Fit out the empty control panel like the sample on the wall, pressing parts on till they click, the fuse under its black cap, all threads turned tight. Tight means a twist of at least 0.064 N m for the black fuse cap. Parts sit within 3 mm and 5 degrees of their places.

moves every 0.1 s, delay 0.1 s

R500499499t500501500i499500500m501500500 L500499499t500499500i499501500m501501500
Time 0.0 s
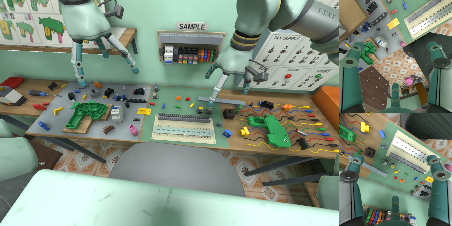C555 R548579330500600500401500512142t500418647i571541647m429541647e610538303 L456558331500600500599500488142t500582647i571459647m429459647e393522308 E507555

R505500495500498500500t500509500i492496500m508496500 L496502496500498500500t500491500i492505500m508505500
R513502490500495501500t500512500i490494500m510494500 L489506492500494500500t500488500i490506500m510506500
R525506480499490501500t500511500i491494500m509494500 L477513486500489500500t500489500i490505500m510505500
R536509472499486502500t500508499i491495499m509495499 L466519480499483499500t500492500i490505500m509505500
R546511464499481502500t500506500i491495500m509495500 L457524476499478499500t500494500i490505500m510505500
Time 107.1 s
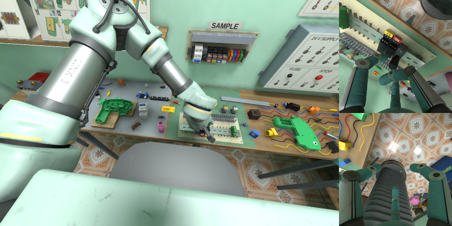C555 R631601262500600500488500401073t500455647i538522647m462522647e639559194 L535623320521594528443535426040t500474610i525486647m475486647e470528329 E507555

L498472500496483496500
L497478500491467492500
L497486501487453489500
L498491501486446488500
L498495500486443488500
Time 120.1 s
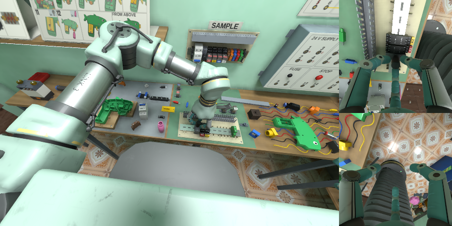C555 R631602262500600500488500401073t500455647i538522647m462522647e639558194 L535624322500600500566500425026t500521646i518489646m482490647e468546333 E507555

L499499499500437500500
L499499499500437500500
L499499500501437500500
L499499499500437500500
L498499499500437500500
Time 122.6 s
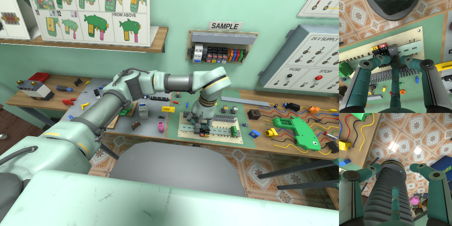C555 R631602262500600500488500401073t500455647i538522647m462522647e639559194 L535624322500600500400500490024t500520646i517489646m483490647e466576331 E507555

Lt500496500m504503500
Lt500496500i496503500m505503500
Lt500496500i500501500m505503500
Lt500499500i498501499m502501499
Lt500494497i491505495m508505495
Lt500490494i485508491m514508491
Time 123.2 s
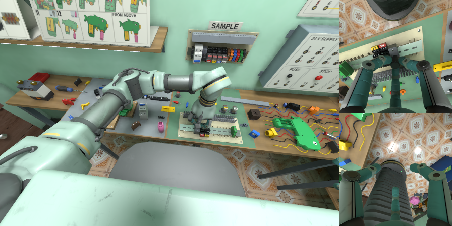C555 R631602262500600500488500401073t500455647i538522647m462522647e639559194 L535624322500600500400500490016t500516647i515492647m487493647e466576331 E507555

L499499499500503500500
L499498499500523500500i486508493
L499498499500545500500t500491496
L499498499500561500500i487508493m513506493
L499498499500566500500i487509493m515506492
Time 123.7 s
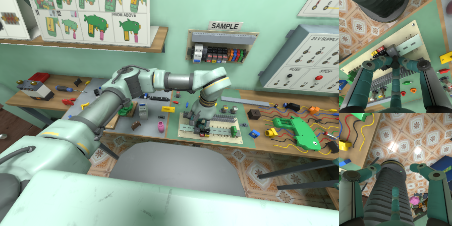C555 R631602262500600500488500401073t500455647i538522647m462522647e639559194 L535624322500600500406500534014t500515646i513492646m487494646e466572332 E507555

L499498499500567499500t500489495i485510491m517506491
L499498499500567499500t500487494i484511490m519507489e499480503
L498498499500567499500t500487493i483512489
L498498499501568500500m520508488
L498498499501568500500
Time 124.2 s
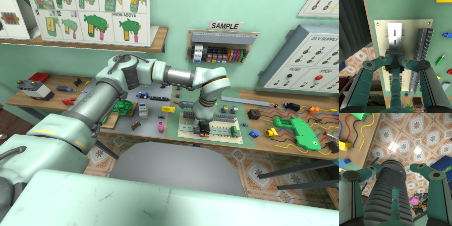C555 R631602262500600500488500401073t500455647i538522647m462522647e639559194 L535624322501600500482500598013t500514646i513492646m487494646e465562334 E507555

L499498499501567500500e504483500
L499498499500567500500
L499498500500567500500
L499498500500567500500
L499498500501567500500m520507489
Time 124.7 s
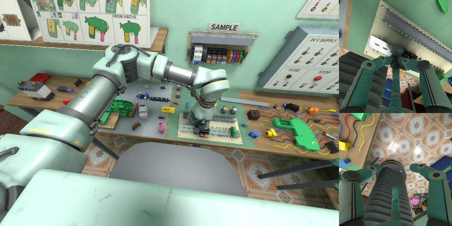C555 R631603262500600500488500401073t500455647i538522647m462522647e639559194 L535625322500600500576500564013t500514646i513492646m487494646e467555334 E507555

L499498500501567500500
L498498500500568500500
L498498500500567500500
L499498501500567499500e504489498
L499498501500567499500
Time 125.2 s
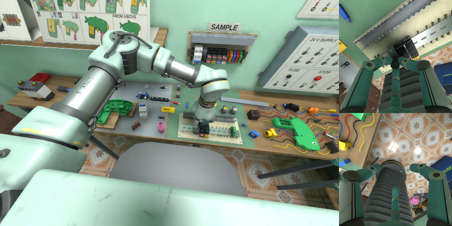C555 R631602262500600500488500401073t500455647i538522647m462522647e639559194 L535625322500600500594500466013t500514646i513492646m487494646e468547333 E507555

L499498500500568500500i483513489m521506488
L499498500501568500500
L500498500501567500500
L499498500500567499500
L499498500500567500500
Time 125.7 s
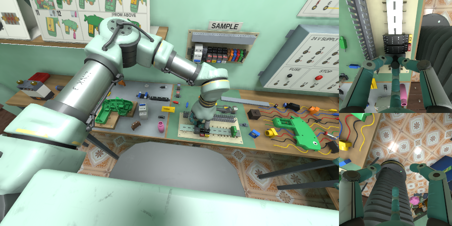C555 R631602262500600500488500401073t500455647i538522647m462522647e639559194 L535624322500600500528500404013t500515646i514493646m488494646e469542332 E507555

L499498500500568500500
L499498500501567500500
L499498499500565500500
L499498499500560500500
L499498499500541500500m519506489
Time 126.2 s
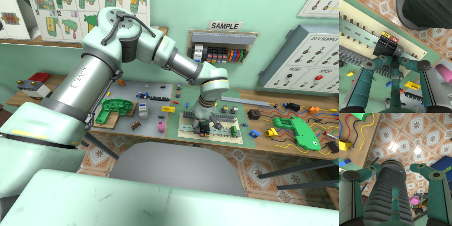C555 R631602262500600500488500401073t500455647i538522647m462522647e639559194 L535624322500600500426500433013t500515646i514493646m489493646e471536331 E507555

L499498499500521500500
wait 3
Lt500491495i486508492m514505492
Lt500497499i495503498m505502498
Lt500501500i501500500m499500500
Lt500502500i502499500m498499500
Lt500503500i503499500m498498500
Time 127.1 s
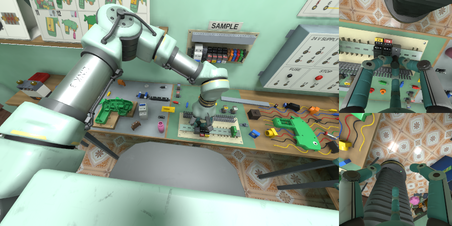C555 R631602262500600500488500401073t500455647i538522647m462522647e639559194 L535624322500600500415500448018t500517646i516491647m486492647e471536331 E507555

Lt500503500m498498500
Lt500502500i502499500
Lm497498500
L499499499500496500500t500501500
L499499499500479500500i500499500
L499499499500459500500t500502501m498499500e499509502
L499499499500445499500m499500500
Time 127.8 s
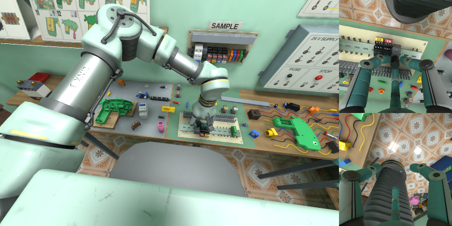C555 R631602262500600500488500401073t500455647i538522647m462522647e639559194 L535624322500600500423500436024t500520646i518490647m483490647e471537331 E507555

L499499499500440499500
L499499499500440500500
L499498499500440500500
L499499499500439500500
L499499499500439500500
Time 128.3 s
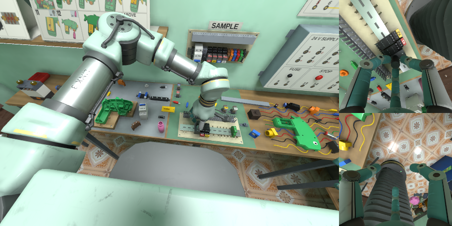C555 R631601262500600500488500401073t500455647i538522647m462522647e639559194 L535624322500600500504500400026t500521647i518490647m482490647e470540332 E507555

L499499499500439500500
L499498499500440500500e496514503
L499499499500440500500
L499499499500439500500
L499499499500439500500
